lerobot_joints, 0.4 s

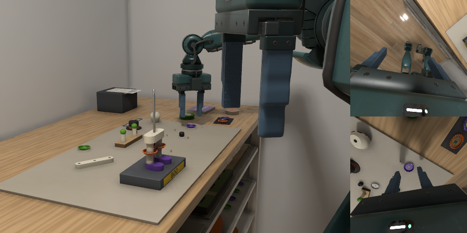R joints 79 108 -93 101 -89 76 -108, 266 -582 902, 1 0 -100, -98 -20 -1, 45. L joints 105 51 -81 123 -71 102 -105, 348 181 1085, 0 0 -100, 0 -100 0, 110. Torso joints 392. Base. Camera 471 535 1165, -13 -96 -24, -99 14 0
{"right_j1.pos": 78.8, "right_j2.pos": 107.6, "right_j3.pos": -92.5, "right_j4.pos": 101.4, "right_j5.pos": -89.0, "right_j6.pos": 75.9, "right_j7.pos": -108.0, "right_grip.pos": 41, "left_j1.pos": 104.6, "left_j2.pos": 51.1, "left_j3.pos": -80.5, "left_j4.pos": 122.8, "left_j5.pos": -70.6, "left_j6.pos": 102.1, "left_j7.pos": -105.4, "left_grip.pos": 100, "t1.pos": 392.0, "forward.pos": 0.0, "left.pos": 0.0, "turn_left.pos": 0.0}

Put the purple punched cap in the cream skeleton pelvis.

{"right_j1.pos": 78.4, "right_j2.pos": 107.4, "right_j3.pos": -93.3, "right_j4.pos": 101.1, "right_j5.pos": -89.2, "right_j6.pos": 74.7, "right_j7.pos": -108.6, "right_grip.pos": 41, "left_j1.pos": 104.6, "left_j2.pos": 51.1, "left_j3.pos": -80.5, "left_j4.pos": 122.8, "left_j5.pos": -70.6, "left_j6.pos": 102.2, "left_j7.pos": -105.4, "left_grip.pos": 100, "t1.pos": 391.9, "forward.pos": 0.0, "left.pos": 0.0, "turn_left.pos": 0.0}
